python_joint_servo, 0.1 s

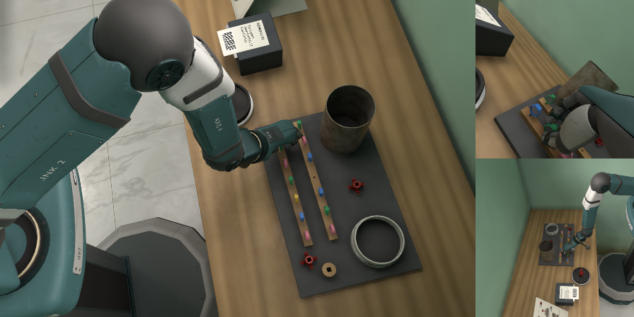R joints -18 60 119 -42 3, 525 173 45, 10 7 -99, 96 27 11, 12, tips 15 33 124, 24 59 125, 6 61 125. Torso joints 791. Base. Camera 418 -187 945, 1 36 -93, 97 -22 -8
arm.servo_j([-0.322, 1.046, 2.072, -0.739, 0.058])
arm.gripper.move(0.012)
arm.move_thumb(0.015, 0.033, 0.124)
arm.move_index(0.024, 0.059, 0.125)
arm.move_middle(0.006, 0.061, 0.125)
torso.move(0.791)
base.move(0.000, 0.000, 0.000)

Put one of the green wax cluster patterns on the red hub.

arm.servo_j([-0.321, 1.047, 2.072, -0.738, 0.057])
arm.gripper.move(0.005)
arm.move_thumb(0.015, 0.036, 0.124)
arm.move_index(0.024, 0.054, 0.125)
arm.move_middle(0.006, 0.057, 0.125)
base.move(0.000, 0.000, 0.001)
